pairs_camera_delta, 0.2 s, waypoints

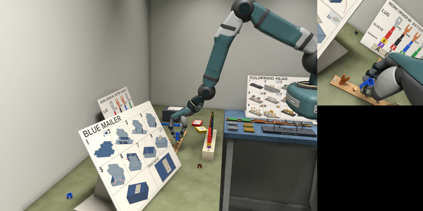R 87 134 1217, -5 99 15, -92 -11 39, 9, tips 15 35 124, 24 59 126, 6 60 125. Base. Camera 1339, 0 -97 -25

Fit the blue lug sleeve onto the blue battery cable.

position x=+38 y=-34 z=+16 rotation rx=+0.0 ry=+3.7 rz=+0.9 grip=-9 thumb thumb_x=+1 thumb_y=+11 thumb_z=-4 index index_x=-1 index_y=-5 index_z=-2 middle middle_x=+0 middle_y=-5 middle_z=-2 | base forward=+0 left=+0 turn_left=+0.0
